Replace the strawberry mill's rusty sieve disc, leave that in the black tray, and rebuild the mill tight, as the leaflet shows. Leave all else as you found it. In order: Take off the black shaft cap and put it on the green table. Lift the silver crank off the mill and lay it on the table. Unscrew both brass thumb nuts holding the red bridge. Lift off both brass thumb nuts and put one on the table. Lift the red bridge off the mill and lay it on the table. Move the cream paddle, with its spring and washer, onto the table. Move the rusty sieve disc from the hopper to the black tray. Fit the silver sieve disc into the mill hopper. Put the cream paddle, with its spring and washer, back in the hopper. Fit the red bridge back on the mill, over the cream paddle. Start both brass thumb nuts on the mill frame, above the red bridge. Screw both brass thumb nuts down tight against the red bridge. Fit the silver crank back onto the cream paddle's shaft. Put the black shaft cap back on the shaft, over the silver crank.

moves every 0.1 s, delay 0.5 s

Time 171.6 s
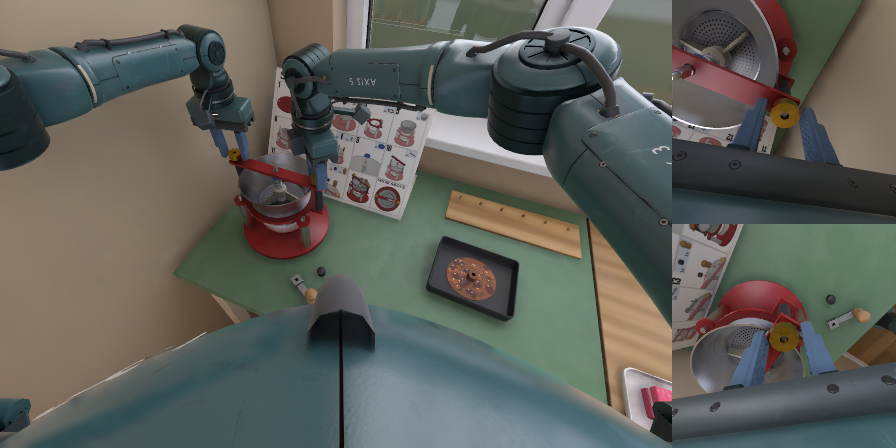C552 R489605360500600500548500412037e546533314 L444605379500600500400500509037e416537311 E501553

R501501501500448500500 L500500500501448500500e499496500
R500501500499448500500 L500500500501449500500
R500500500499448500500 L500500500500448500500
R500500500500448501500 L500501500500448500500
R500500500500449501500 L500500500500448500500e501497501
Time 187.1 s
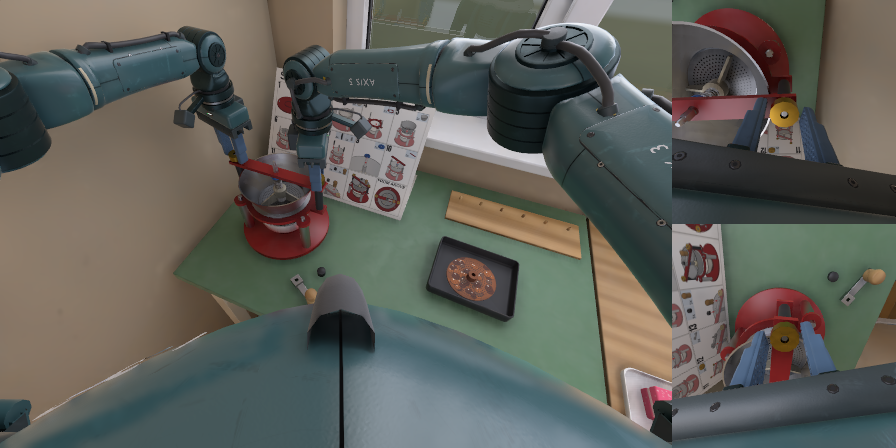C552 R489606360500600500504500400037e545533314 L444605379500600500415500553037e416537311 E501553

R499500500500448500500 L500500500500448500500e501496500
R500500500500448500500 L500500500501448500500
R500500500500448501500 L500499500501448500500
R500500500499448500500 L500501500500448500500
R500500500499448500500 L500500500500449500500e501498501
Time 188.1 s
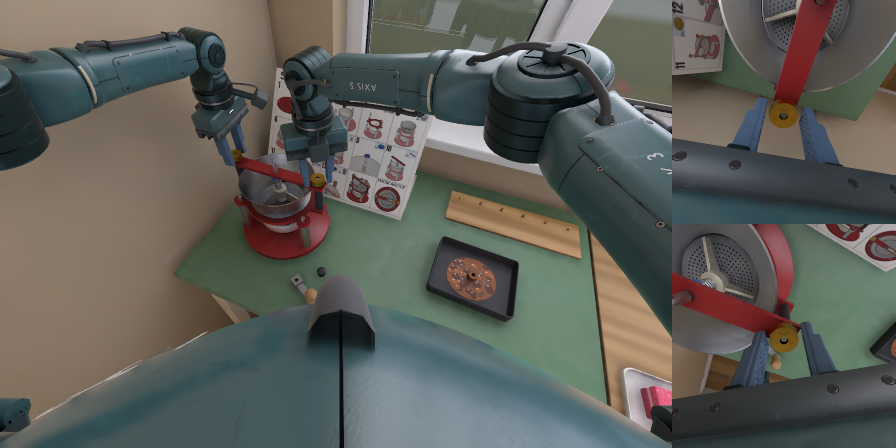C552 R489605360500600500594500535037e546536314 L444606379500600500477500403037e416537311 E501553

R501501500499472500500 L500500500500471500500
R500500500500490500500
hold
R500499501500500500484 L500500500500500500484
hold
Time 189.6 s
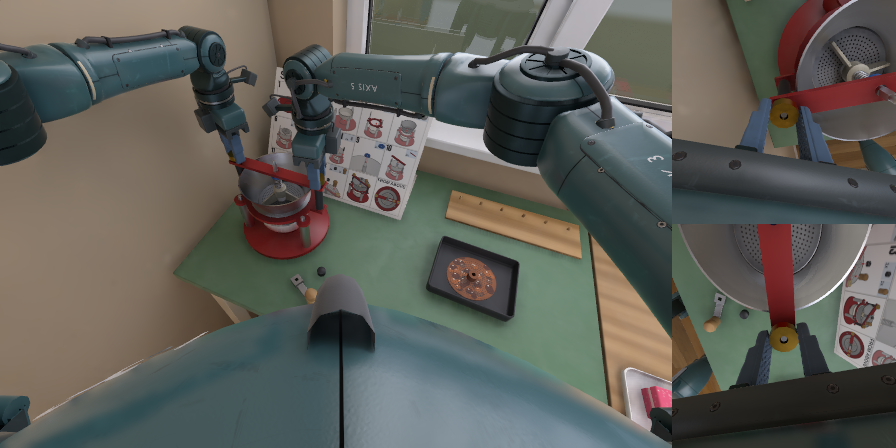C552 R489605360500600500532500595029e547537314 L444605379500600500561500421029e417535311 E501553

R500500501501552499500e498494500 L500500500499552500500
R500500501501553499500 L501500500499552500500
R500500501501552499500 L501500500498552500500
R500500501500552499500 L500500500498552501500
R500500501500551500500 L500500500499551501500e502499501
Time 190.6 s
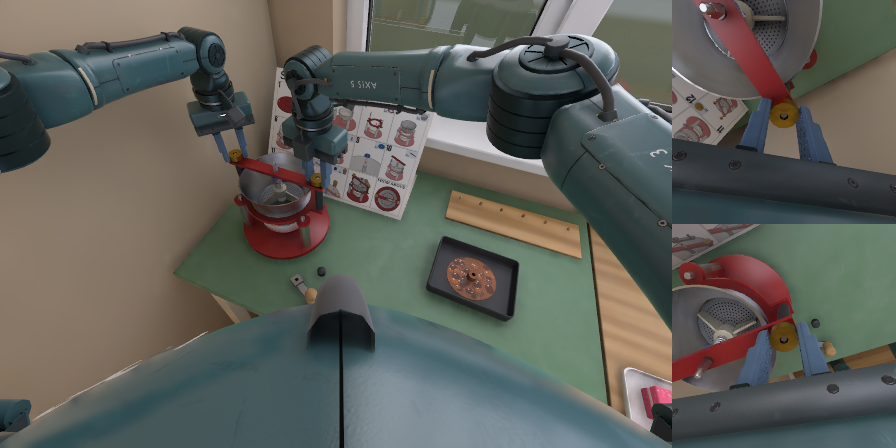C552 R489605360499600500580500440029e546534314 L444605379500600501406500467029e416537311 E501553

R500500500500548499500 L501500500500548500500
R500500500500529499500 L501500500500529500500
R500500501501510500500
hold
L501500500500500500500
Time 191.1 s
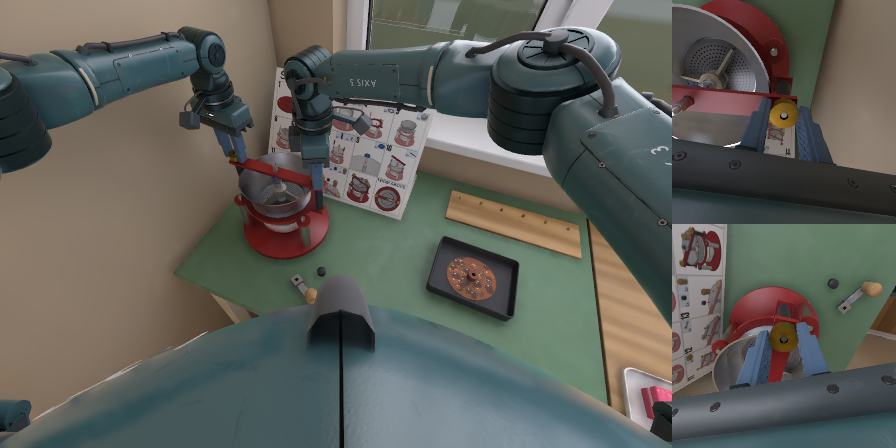C552 R489605360499600500499500400029e546533314 L444605379500600500418500557029e416538311 E501553

hold
R500500501500500500510 L501500500500500500510
R500500500500500500508 L501500500500500500508
hold
hold
R500500500501495500500 L499500500500495500500
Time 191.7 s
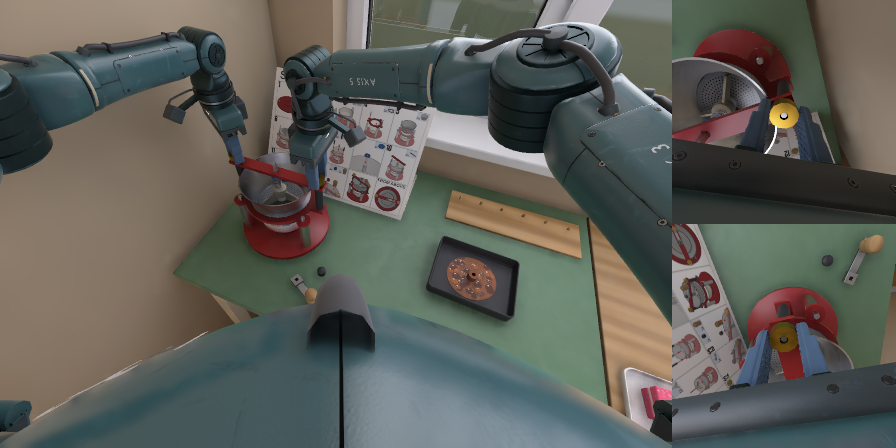C552 R489605360500600500464500407029e546532314 L444605379500600500443500582029e416538311 E501553

R500500500500477500500 L499500500500476500500
R500500501500459500500 L499500500500458500500e501497501
R500501500500450500500 L500500500500450500500
R500500500500448500500 L500500500501448501500
R500500500499447500500 L500500500501448501500
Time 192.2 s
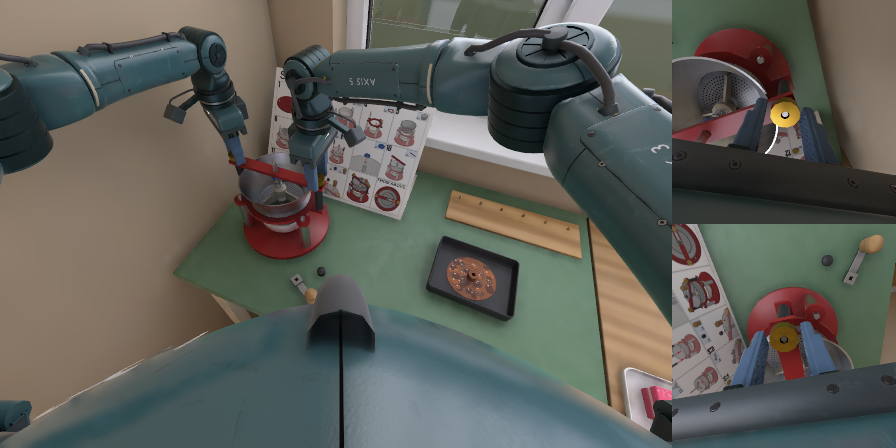C552 R489605360500600500465500406037e546532314 L444605379500600500443500582037e416538311 E501553

R500500500499448500500 L500500500500448500500e501498500
R500501500500449500500 L500500500500448499500
R500500500500448500500 L500500500501448500500
R500500500500448500500 L500500500501448500500e500496501
R500500500500448500500 L500500500501448500500
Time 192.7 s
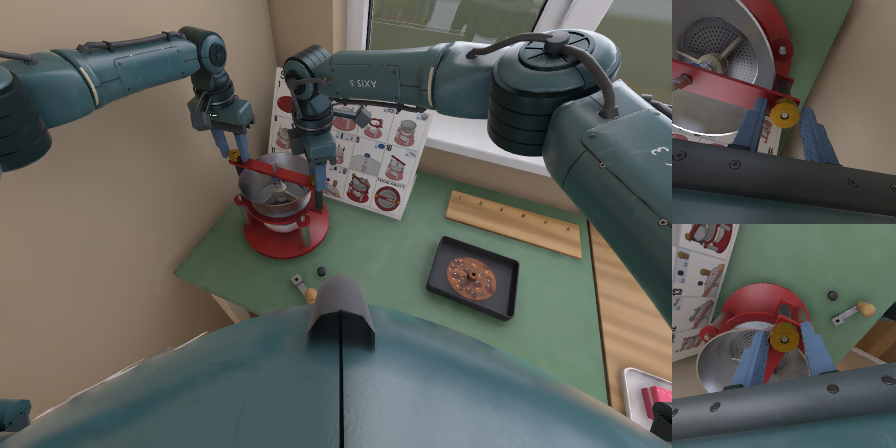C552 R489605360500600500540500409037e546534314 L444605379499600500402499517037e416537311 E501553

R500500500500448500500 L500499500500448500500
R500500500499449500500 L500500499500449500500
R500500500499449500500 L500501500500449500500
R500500500500448501500 L500501500501448500500e500496501
R500500500500447501500 L500500500501447501500
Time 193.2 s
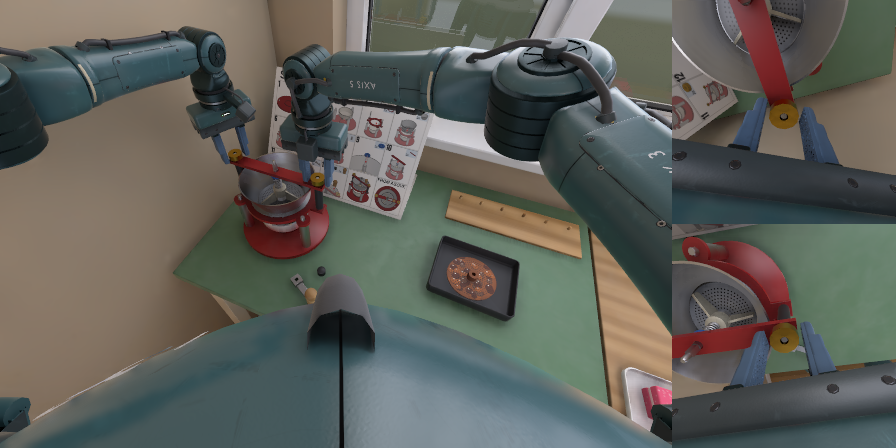C552 R489605360500600500598500479037e546535314 L444605379500600500429500430037e417536311 E501553

R500500500500448500500 L500499500500448501500
R500500500500448500500 L500500500500448500500
R500500500499453500500 L500500500501453500500
R500500500499472500500 L500500500501472500500
R500500500500490500500 L500500500500490500500
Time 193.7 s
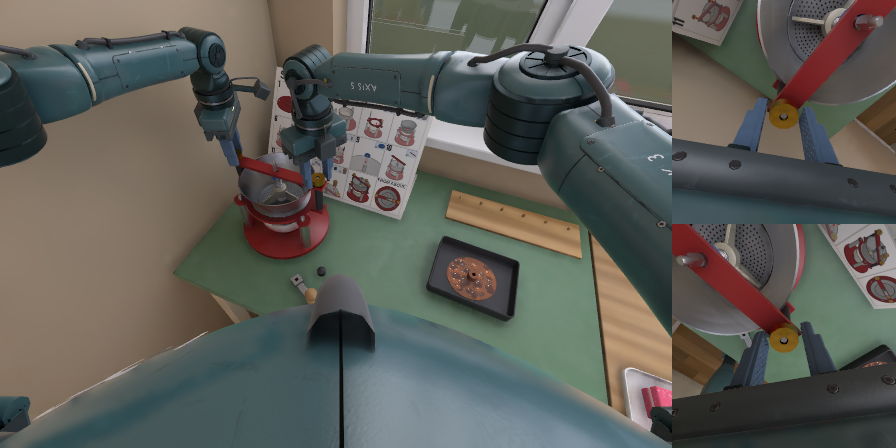C552 R489605360500600500574500567037e547536314 L444605379500600500515500401037e417536311 E501553

R500500500 L500500500
R500500500500500500484 L501500500500500500484
L500500500
hold
hold
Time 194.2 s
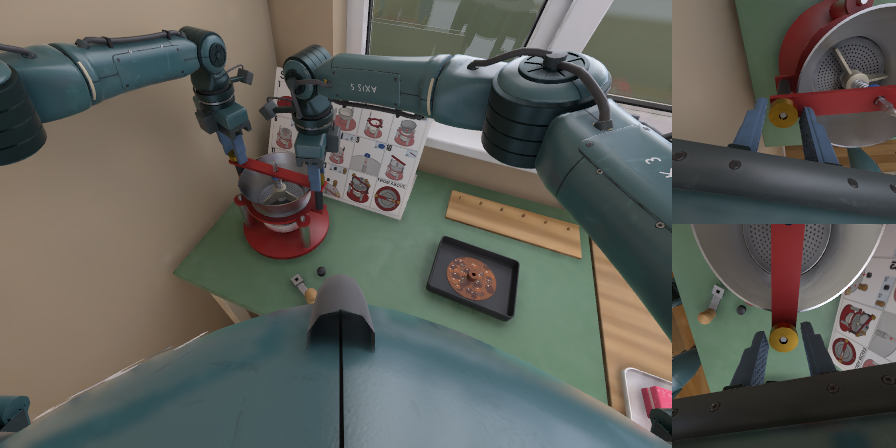C552 R489605360500600500510500599037e547537314 L444605379500600500577500436037e417535311 E501553

R500500500500505500500 L500500499500505500500e500497501
R500500500501523500500 L500500499500523500491e500497501
R500500500501542500500 L500500500499542500500
R500500501501551500500 L500500500499551500500
R500500501501552500500 L500500500499552500500
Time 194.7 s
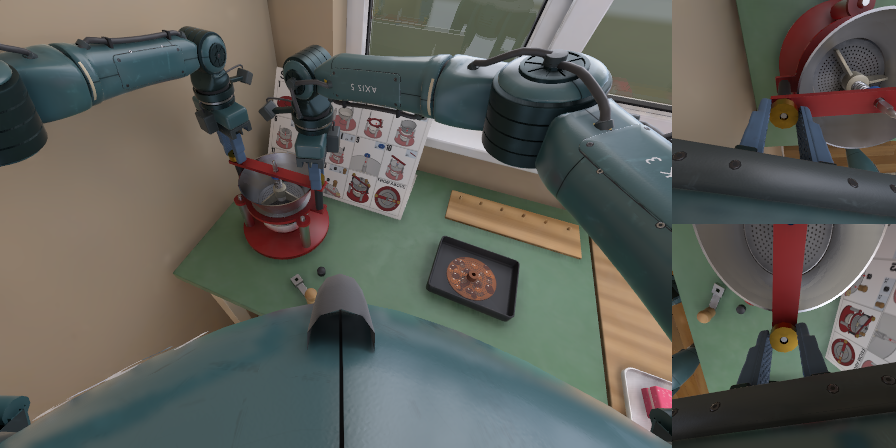C552 R489605360500600500510500599027e547537314 L444605379500600500577500436029e417535311 E501553

R500500500501552499500 L500500500499552499500e499500499
R500500500501551499500e499495500 L500500499499552499500
R500500500501552499500 L500500500499552500500
R500500500501552499500 L500500500499551500500
R500500500501552499500 L500500500499552500500
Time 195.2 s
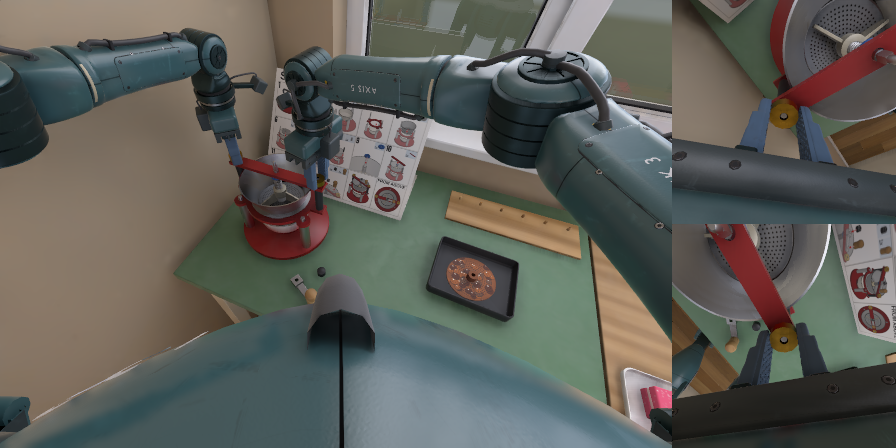C552 R489606360499600500565501576027e547537314 L444606379499600501527501404029e417536311 E501553

R500500500500552499500 L500500500499552501500e502500501
R500500500500552499500 L500500500499552501500
R500500500500552499500 L500500500499552501500
R500500500500552499500 L500500500499552501500
R500500500500552499500e496493499 L501500500499553501500e503500501
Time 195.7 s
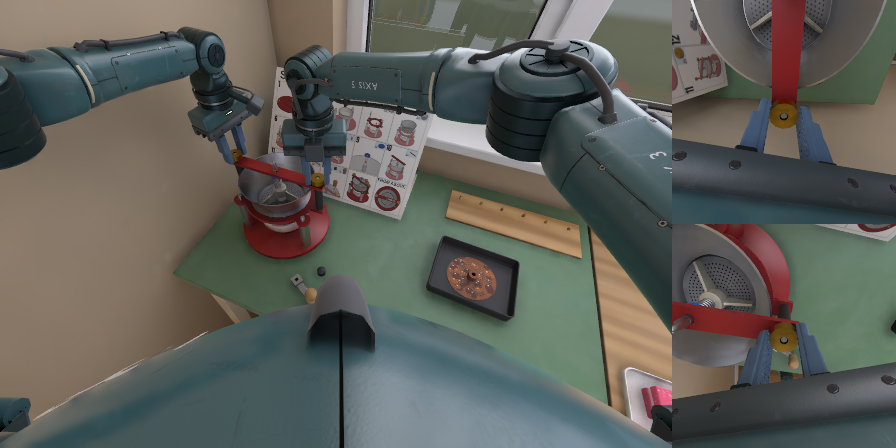C552 R489605360499600500600501492027e547535314 L444605379500600501439501421029e416536310 E501553

R500500501500552499500 L501500500499553500500
R500500501500552499500 L501500500499552500500
R500500500500553499500 L501500500499552500500e501498499
R500500501500548499500 L501500500499547500500
R500500501500529499500 L501500500500530500500
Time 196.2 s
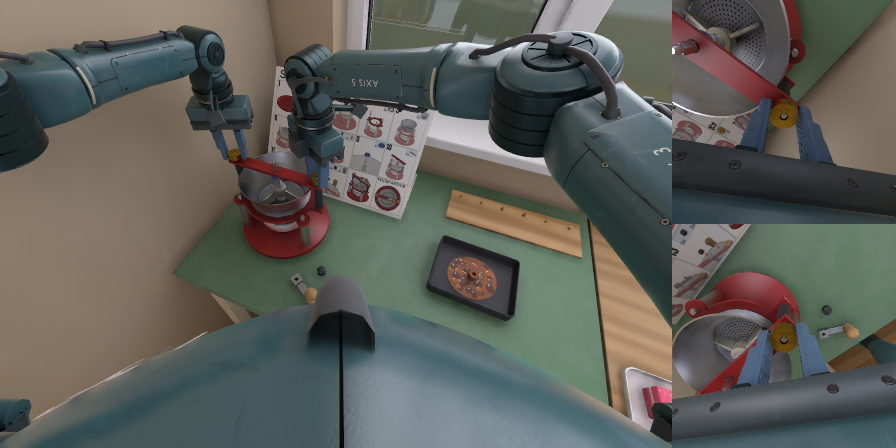C552 R489605360499600500544501410027e546533314 L444605379500600500401500513029e416537310 E501553

R500500501500510500500
hold
hold
R500500501500500500510 L501500500500500500510
L501500500500500500508
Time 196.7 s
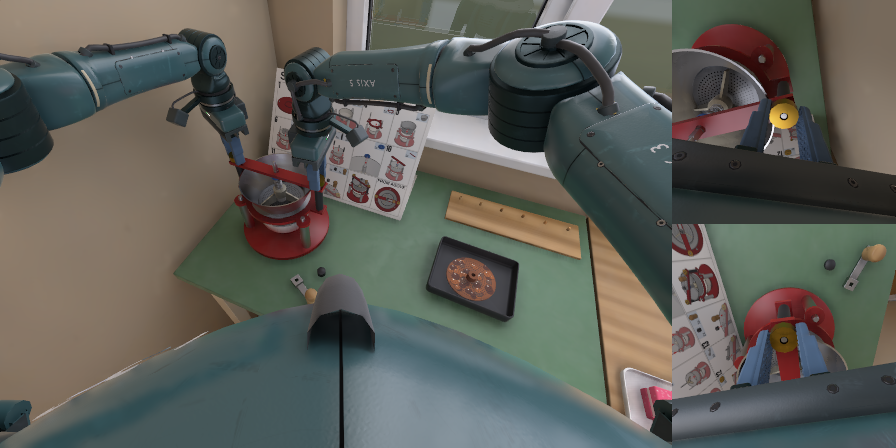C552 R489606360500600500467500406027e545532314 L444606379500600500440500580029e416538311 E501553

hold
hold
R500500499500494500500 L499500500500494500500
R500500499500475500500 L500500500500475500500
R500500500500457500500 L500500500500457500500
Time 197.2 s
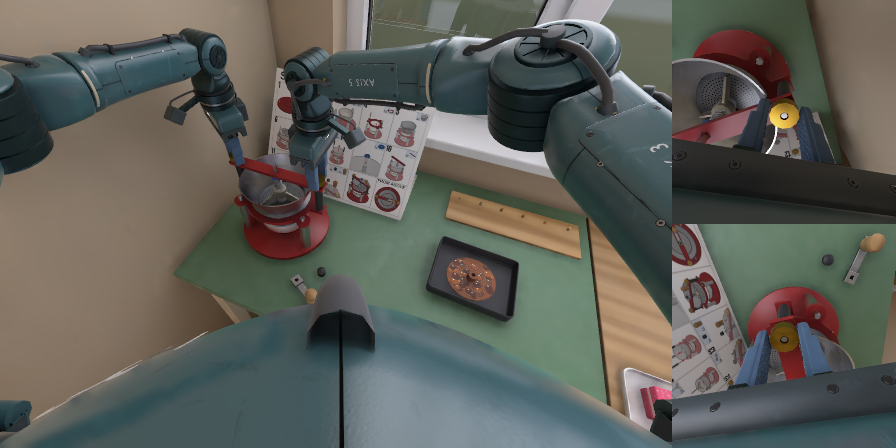C552 R489606360500600500463500407035e545532314 L444606379500600500443500582036e416538311 E501553

R500500500500448500500 L500500500501447500500
R500500501500446500500 L500500500501446500500e500496501
R500500500499445500500 L500500500500446500500
R500500500499446500500 L500499500500446500500
R500500500500446500500 L500500500501446500500
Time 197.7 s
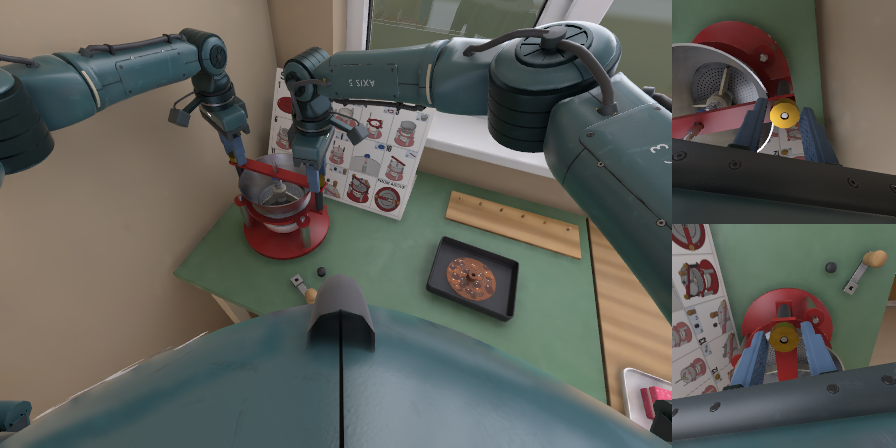C552 R489606360500600500486500401037e545532314 L444606379500600500426500567037e416538311 E501553

R500500500500446500500 L500500500501446500500e500497501
R500500500500446500500 L500500500501446500500
R500500500500446500500 L500499500500446500500
R500500500499446500500 L500500500500446500500
R500500500499446500500 L500501500500446500500e502497501
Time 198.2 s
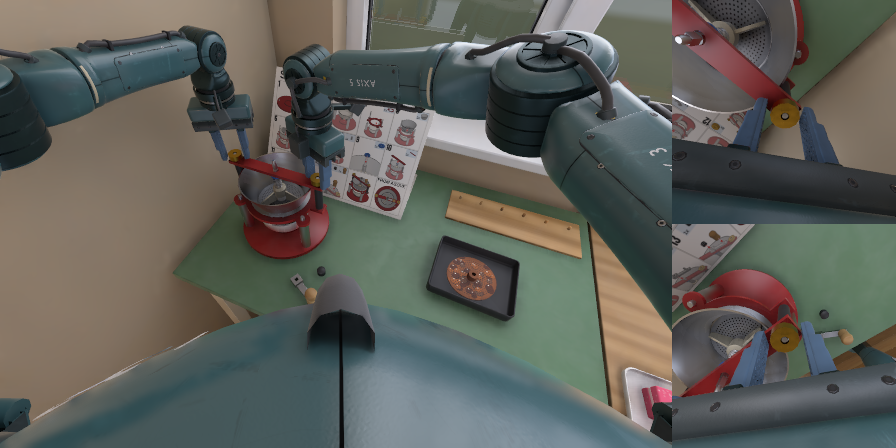C552 R489605360500600500575500433037e546534314 L444605379500600500403500475037e417537311 E501553

R500500500500446501500 L500500500501446500500
R500500500500446501500 L500499500501446501500
R500500500500446500500 L500500500501446500500
R500500500500451500500 L500501500500451500500e501498500
R500500500500469500500 L499500500500469500500
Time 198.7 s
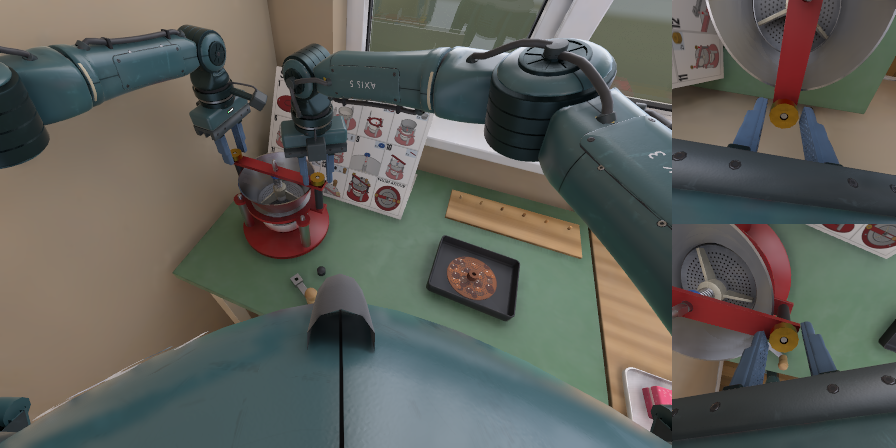C552 R489605360500600500597500525037e546535314 L444605379500600500467500406037e417536311 E501553

hold
L500500500
R500500500500500500481 L500500500500500500481
hold
R500500500
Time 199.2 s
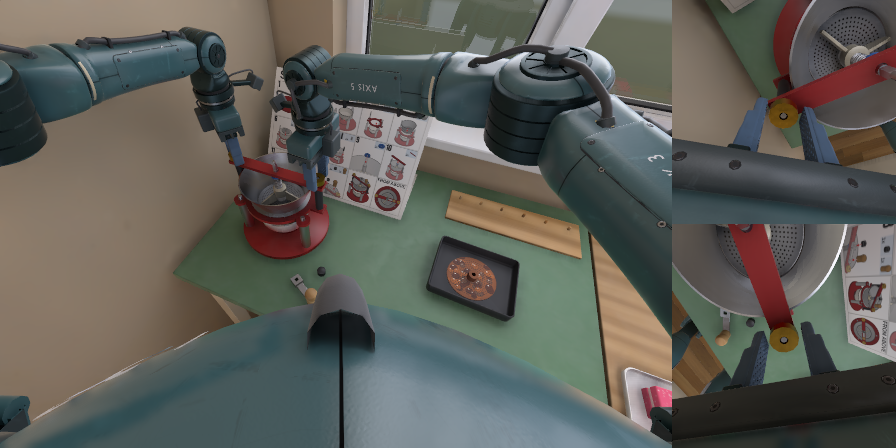C552 R489605360500600500538500592037e547537314 L444606379500600500555500417037e417536311 E501553

hold
R500500500500505500500 L500500500500505500500
R500500500500522500500 L500500500500521500500
R500500500500538500500 L500500500500538500500
R500500500500546500500 L500500500499546500500
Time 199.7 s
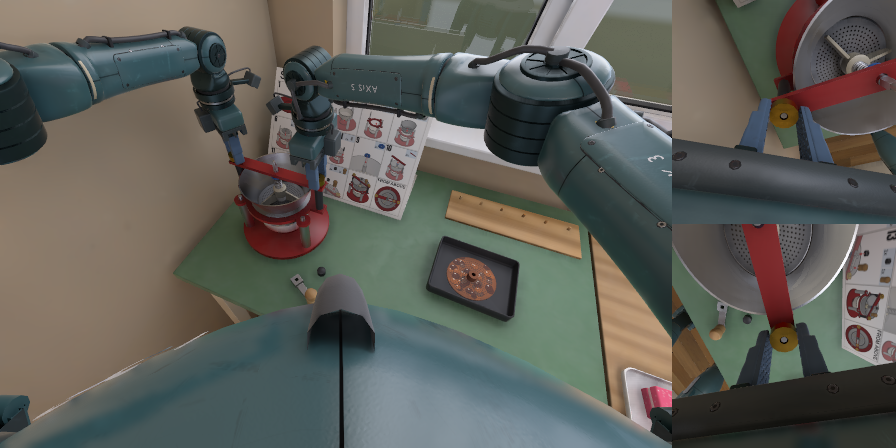C552 R489605360500600500535500594027e547537314 L444605379500600500559500419029e417535311 E501553

R500500500500547500500 L500500500499547500500e501499500
R500500500500548500500 L500500500499548500500
R500500500500548500500 L500500500499548500500
R500500500500548500500 L500500499499548500500
R500500500500548499500 L500500500499548500500
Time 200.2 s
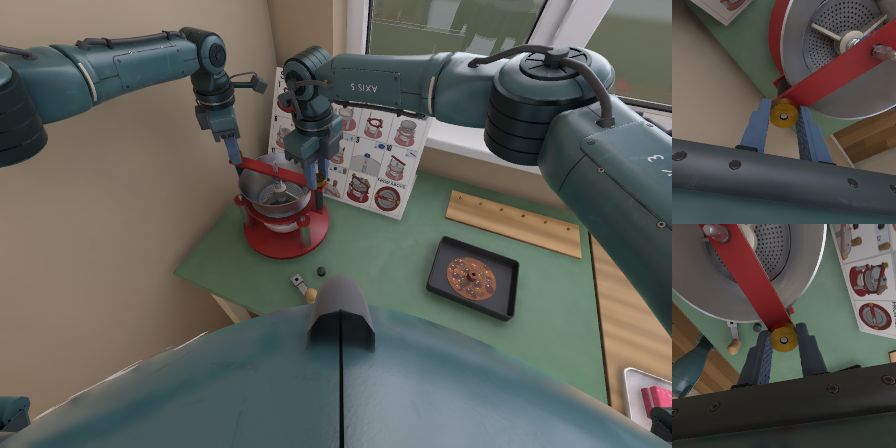C552 R489605360500600500566500575027e547537314 L444605379500600500525500403028e417536311 E501553

R500500500500548499500e499499500 L500500500499548500500e502500501
R500500500500546499500e498496500 L500500500499546500500
R500500500500539499500 L501500500499539500500
R500500501500533499500 L501500499499533501500
R501500501500530499500 L501500499499531501500
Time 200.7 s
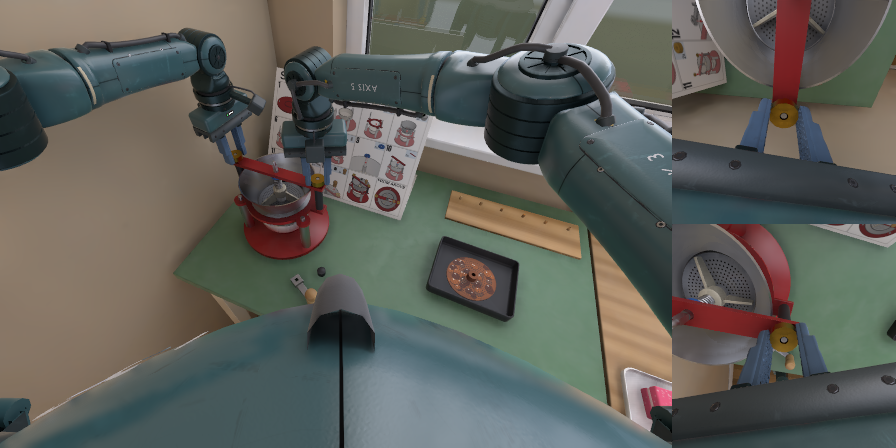C552 R489606360499600500599501489027e547536314 L444606379500600501435501424028e416537310 E501553

R501500501501530499500 L500500499499531501500
R501500501501530499500 L500500500499530500500
R500500501500529500500 L500500500499527500500
R500500501500519500500 L500500500500517500500
hold
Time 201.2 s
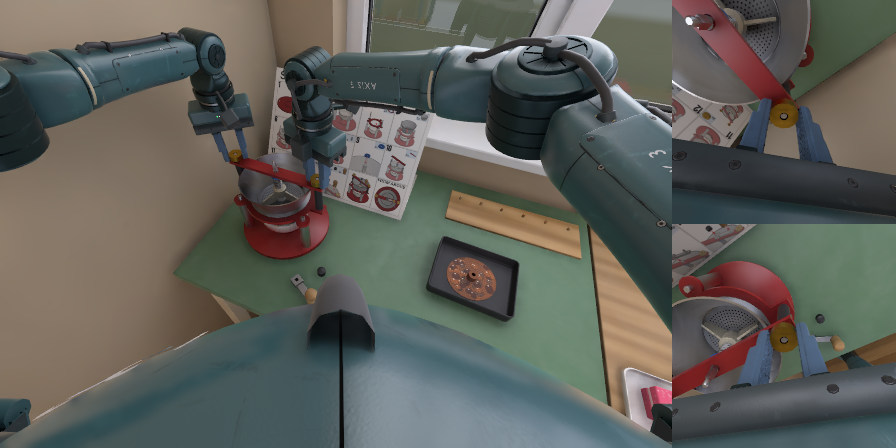C552 R489606360499600500574500433027e546535314 L444606379500600501403500475029e416537311 E501553

hold
L501500500500501500500
L501500500500509500500
L501500500500517500500e500497500
L501500500500520500500
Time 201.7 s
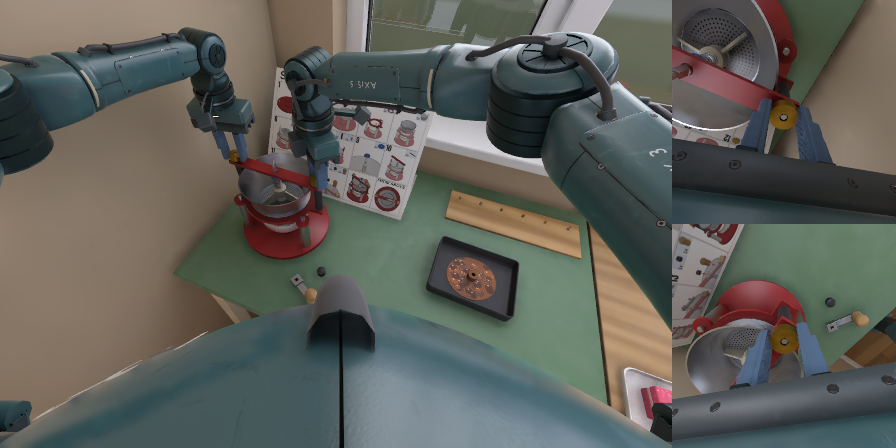C552 R489606360500600500542500409028e546534314 L444606379500600500401500517028e416538311 E501553

L501500501499521500500
L501500500499516500500
hold
hold
R500500500500500500500
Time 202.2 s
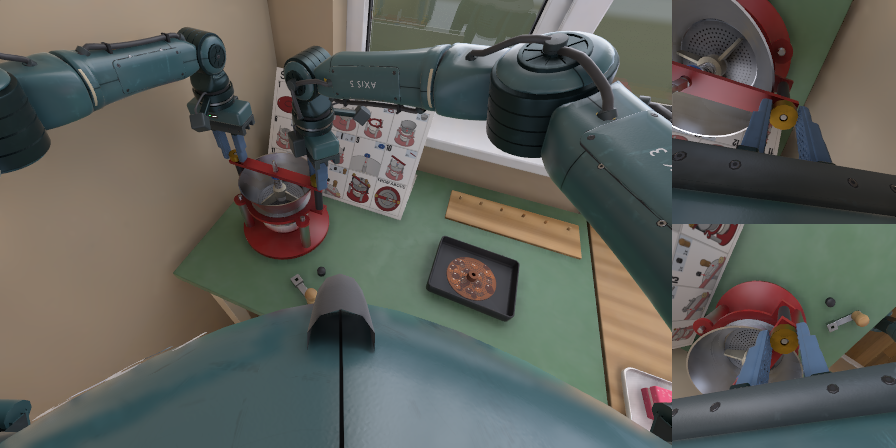C552 R489605360500600500542500409028e546534314 L444605379500600500405500531027e416537311 E501553

hold
hold
hold
hold
hold
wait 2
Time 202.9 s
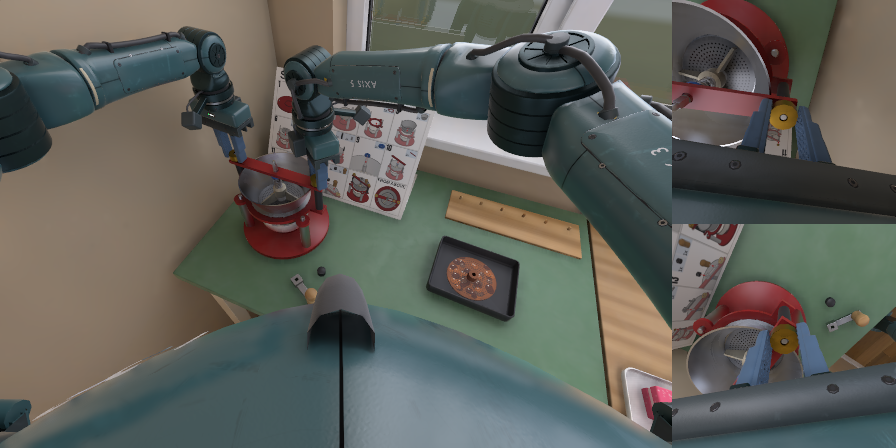C552 R489605360500600500542500409028e546534314 L444605379500600500411500545027e417537311 E501553

R500500500500500500510 L501500500500502500510
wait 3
L499500500500500500503
R502492500500501500500 L500492500500499500500
R505481501 L502478500500498500500
R521478504500501501500 L514469493500493500500
R542486506 L531469484501488500500
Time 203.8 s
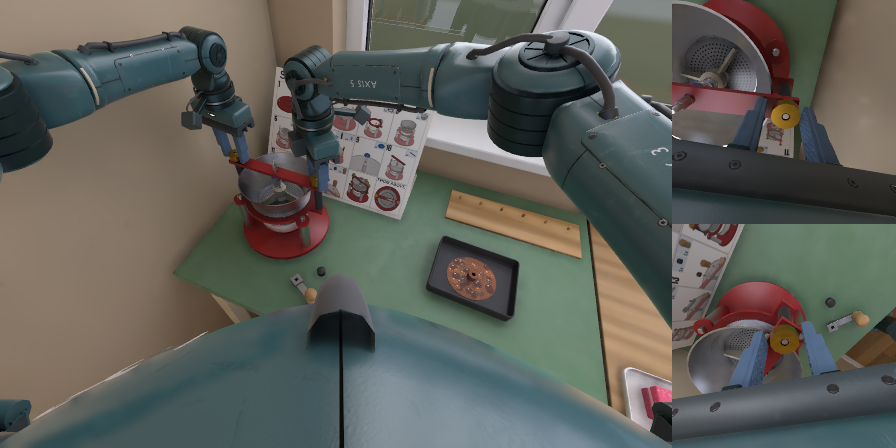C552 R489605360500600500542500409038e546534314 L444605379500600500412500547037e417537311 E501553

R557497508 L543481474500483500500
R561505509 L546496466500480500500e499489499
R561509509 L542511459500478500500
R561510509 L537519454500476500500
R560511508 L531526452500475499500
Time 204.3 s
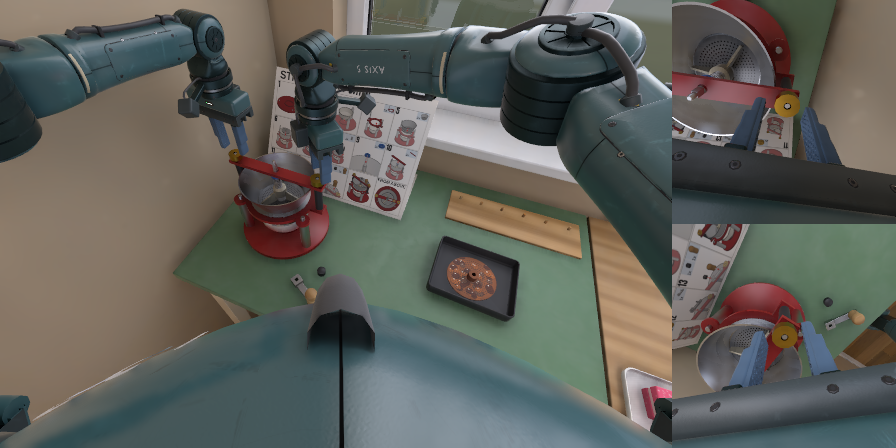C552 R493600361500600500541500409038e551530314 L447598378500600500410500543040e416534310 E501553

R556512508 L525531452500475499500
R547511507 L518537453500474499500e496511499
R536508505 L513541454499474499500
R522505503 L507545459499476500500
R510503502 L503550463500477500500
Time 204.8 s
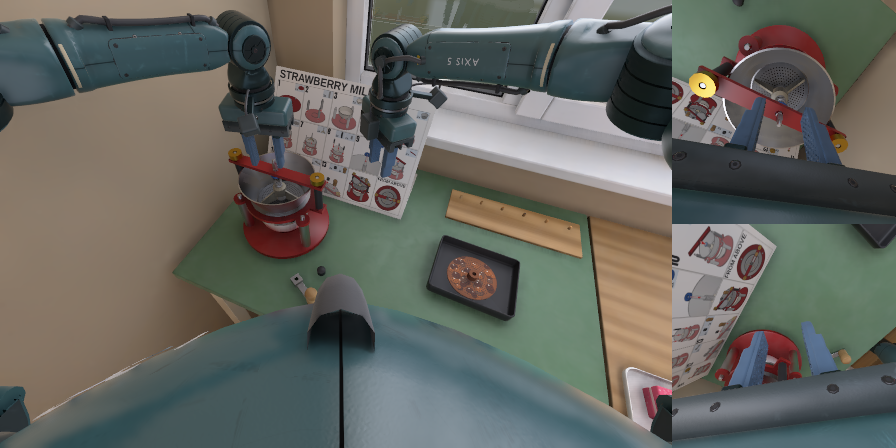C552 R527601366499600500541501409038e579529311 L470598357499600501400499503040e413530309 E501553

L502552472500479500500e502526499
L500553483500482499500e506528499
L499546492500486500500
L499536497500491500500
L500521500500495500500
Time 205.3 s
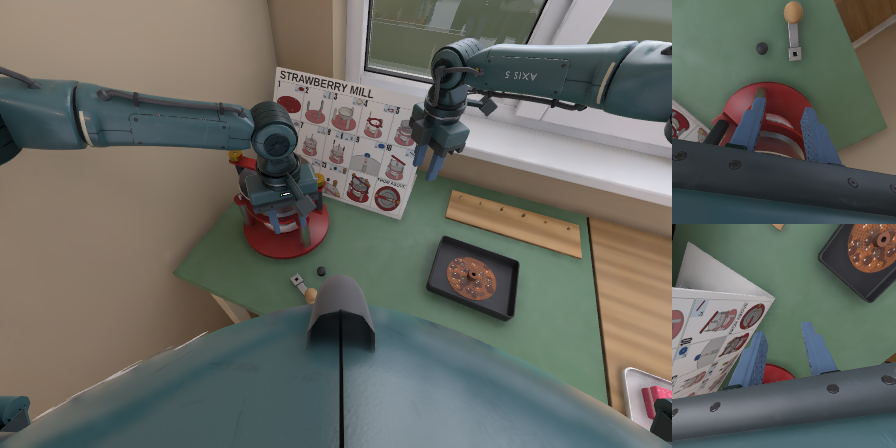C552 R546606369499600500541501409038e587532309 L477617336499600500407499463040e412537309 E501553

L500509500
hold
hold
L499508500
L499516500500501499500
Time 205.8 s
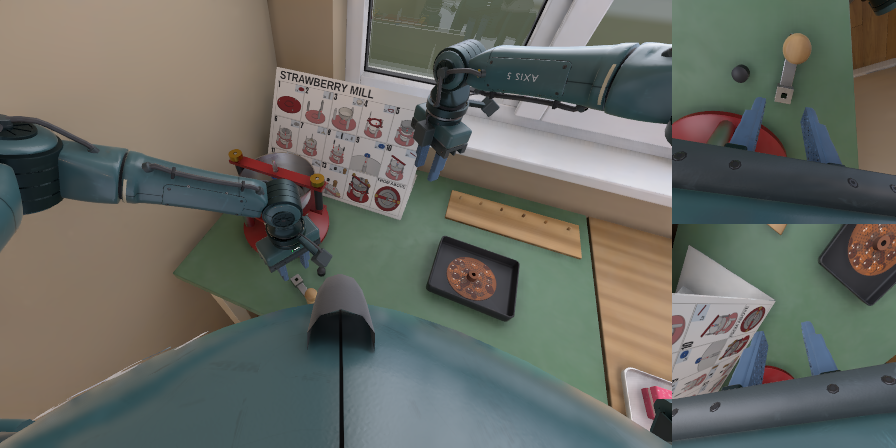C552 R547606369500600500541500409038e587532309 L478642327499600500422499438040e415551308 E501553

L500519499
L500516500
L500512500
L500509500
hold
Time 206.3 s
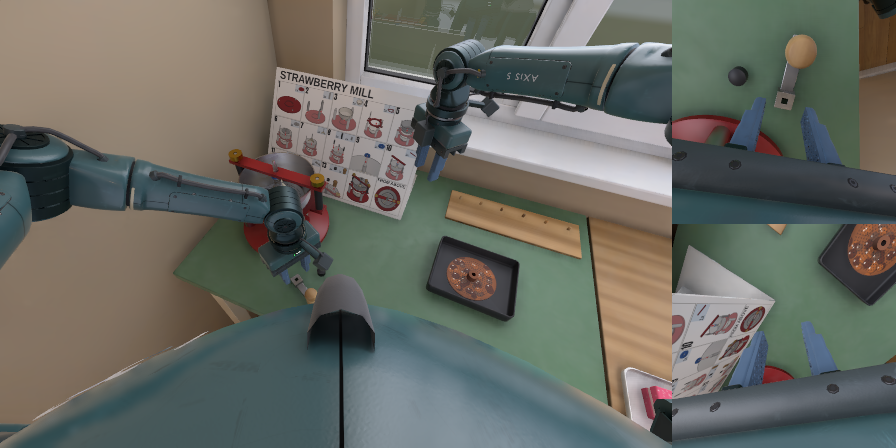C552 R546606369500600500541500409038e587532309 L478645328500600500423500436040e415553308 E501553

L500502500
hold
L500500500500500500470
hold
hold
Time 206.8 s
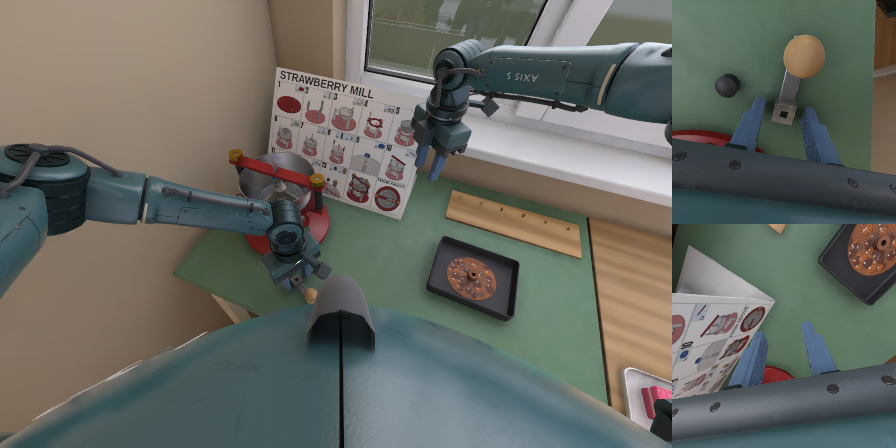C552 R546606369500600500541500409038e587532309 L478653327500600500422500437040e417558307 E501553

hold
hold
hold
hold
hold
L500484500500497500500e497488503
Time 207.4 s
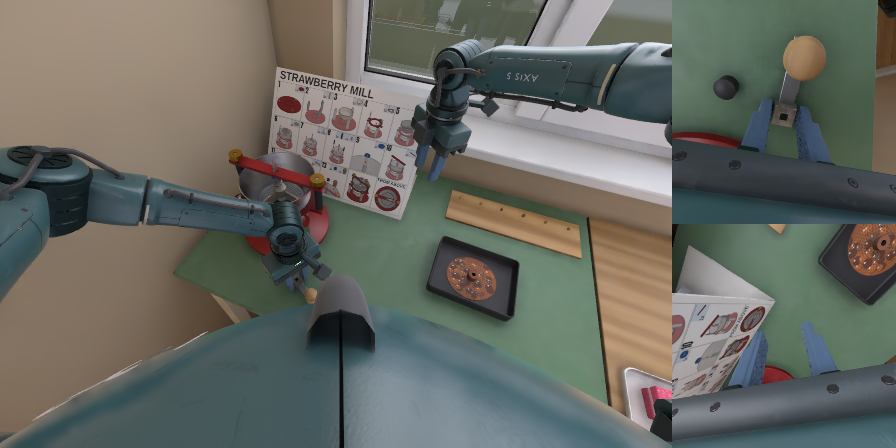C552 R546606369500600500541500409038e587532309 L478653327500600500422500437022e417558307 E501553

L500467500501494500500e493478504
L501455502501489500500
L502452503500484500500
L504453507499481500500
L506455511499480500500
L508456515499481500500e503478504
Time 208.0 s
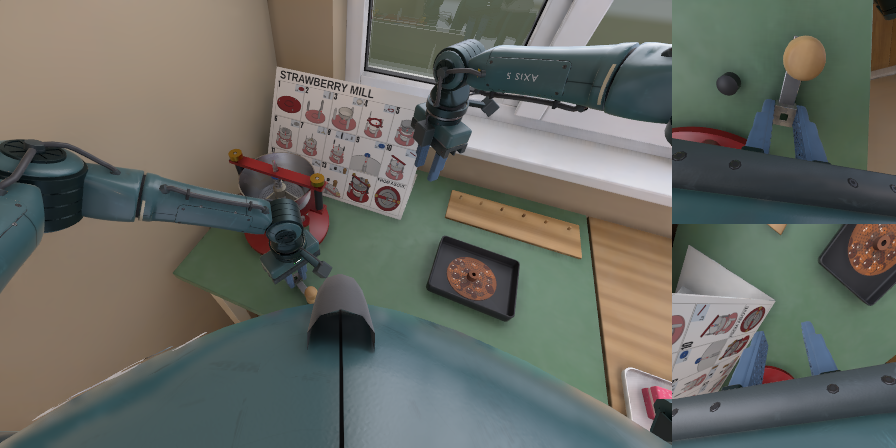C552 R546606369500600500541500409038e587532309 L477649327500600500424500435022e417556307 E501553

L508455520500482501500e507476505
L508454526500487501500e509478505
L506455532500492500500e509480505
L503458537e511481504
L498462540
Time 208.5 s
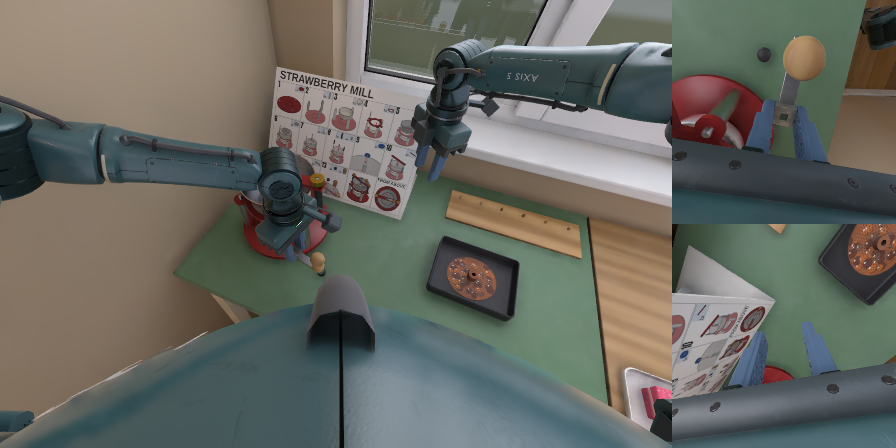C552 R546606369500600500541500409038e587532309 L479625331501600500448500415022e412545308 E501553

L491466543
L483472544
L473482543
L468492538
L471504527
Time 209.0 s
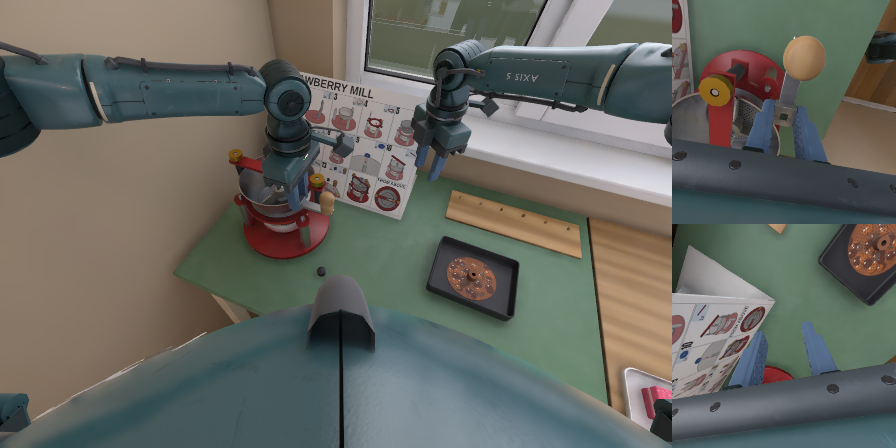C552 R546606369500600500541500409038e587532309 L482601347500600500463500407022e417533311 E501553

L480512516
L489511507
hold
hold
hold
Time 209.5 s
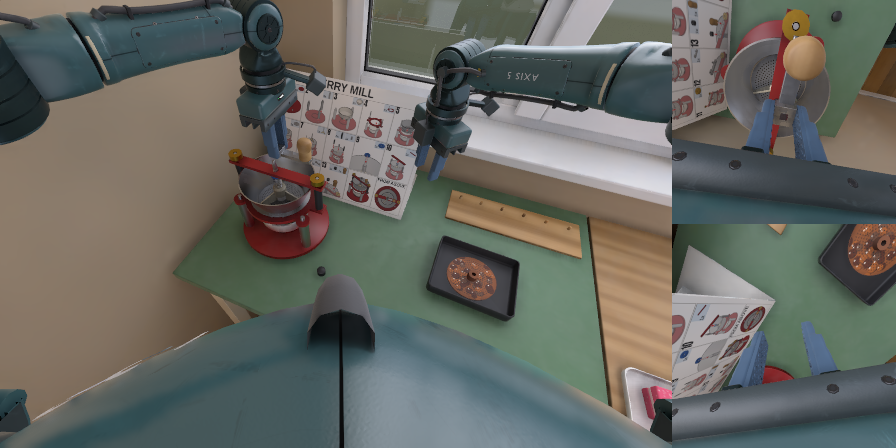C552 R546606369500600500541500409038e587532309 L470591368501600499462500407022e420530312 E501553

L500500500
hold
L501501499
L502502498
L502503498
L502503498500501500500
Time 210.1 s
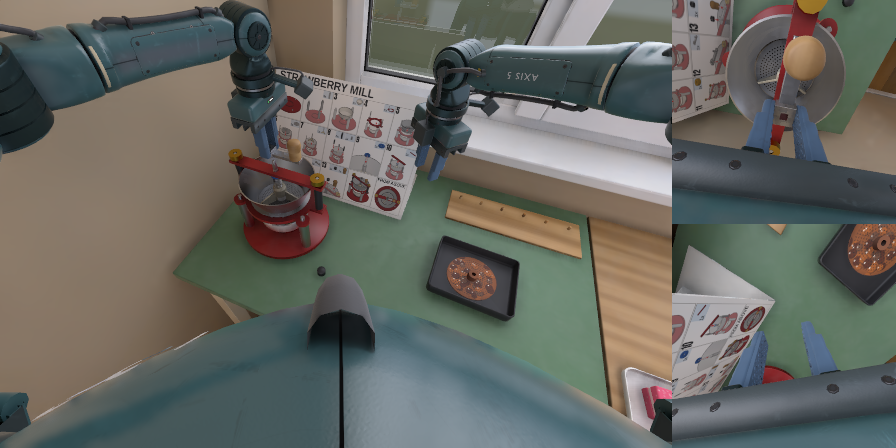C552 R546606369500600500541500409038e587532309 L466595371500600500462500407022e420532312 E501553

L502503498
L502503499e501498500
L501504499
L501504500
L500506500
L500505500
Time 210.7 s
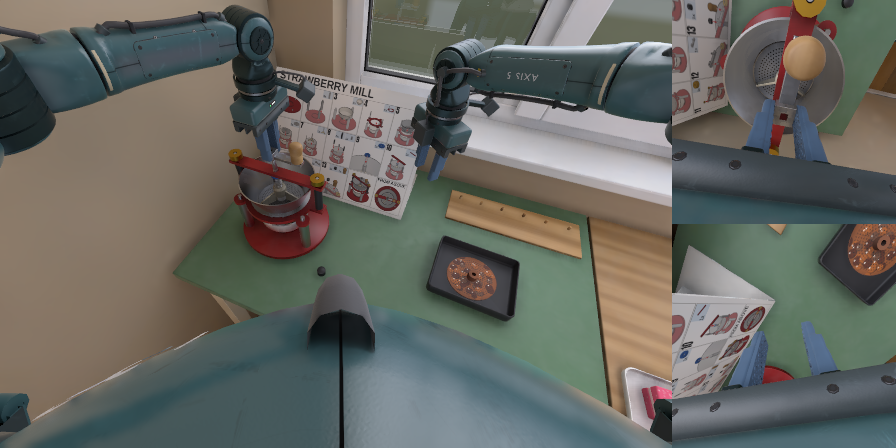C552 R546606369500600500541500409038e587532309 L467596370500600500461500408022e420533312 E501553

L500505500
L500505500
L500505500
L500505500
L500505500
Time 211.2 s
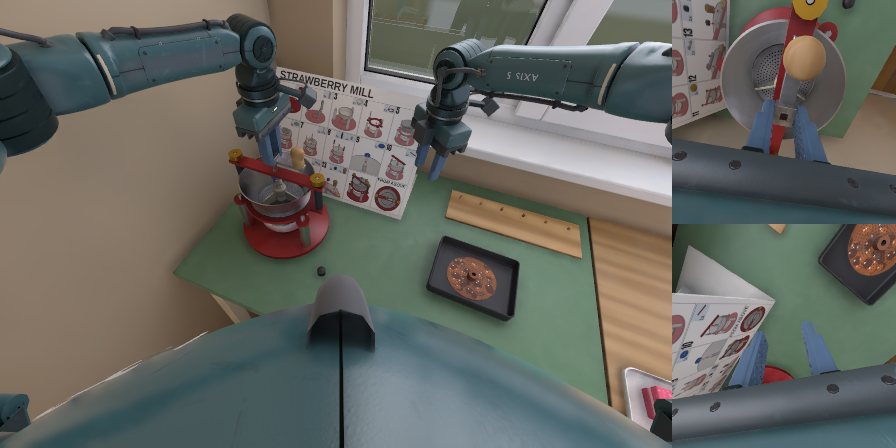C552 R546606369500600500541500409038e587532309 L467599370500600500462500408022e420533312 E501553

L500505500
L500505500
L500505500
L500505500
L500505500
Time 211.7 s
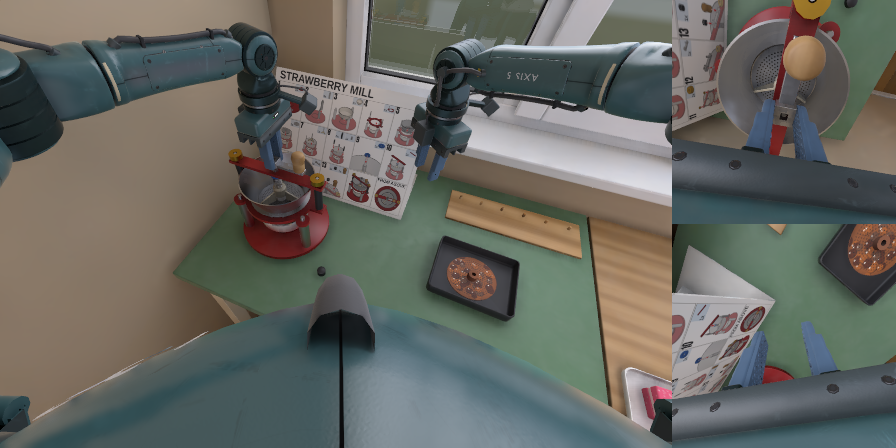C552 R546606369500600500541500409038e587532309 L467601370500600500462500408022e420535312 E501553

hold
hold
hold
L500502499500500500514
R500500500
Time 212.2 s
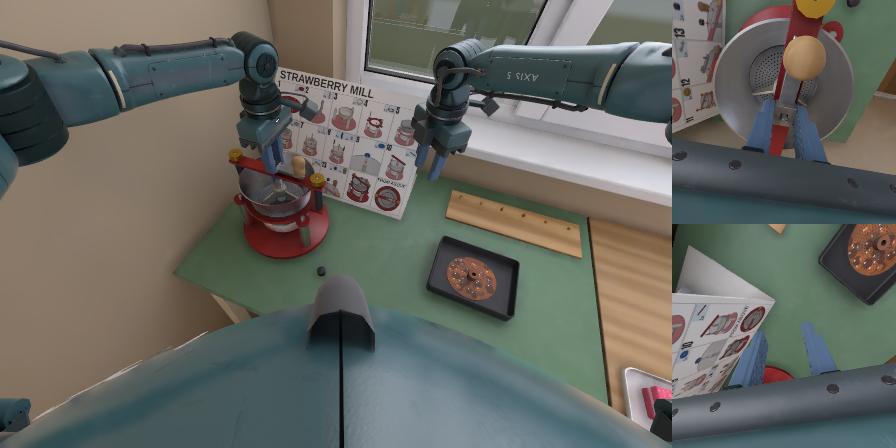C552 R546606369500600500541500409038e587532309 L467604370500600500462500408022e421537312 E501553

L500501500
hold
L500492500500500500504
L501478500
L505466493
L513463480e492478497
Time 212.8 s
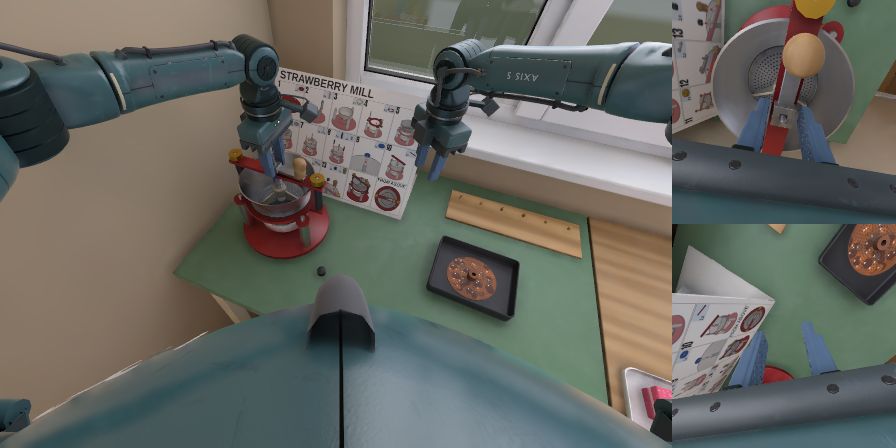C552 R546606369500600500541500409038e587532309 L467605369500600500462500408036e421537312 E501553

L522470468e492479496
L527484459499499500500e496486498
L529500456e498496499
L529513457500499500500e502502501
L528526460500499500500e507508503
